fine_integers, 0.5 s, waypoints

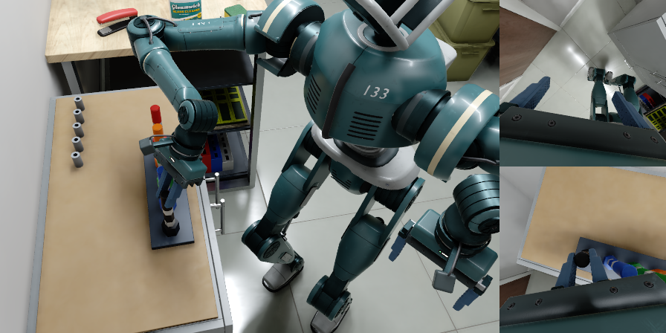R 454 -175 155, 45 -4 -89, -9 -100 0, 23. L 296 320 277, 0 0 -100, 0 -100 0, 110. Base. Camera 751 323 939, -48 -43 -77, -70 71 4
45395,-17534,15512,30271,-1377,7294,2290,29593,32028,27673,31404,1,39,11000,0,0,0

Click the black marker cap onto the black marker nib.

45393,-17551,15339,30510,-608,6971,0,29804,31968,27650,31412,-5,-6,11000,-4,-12,2
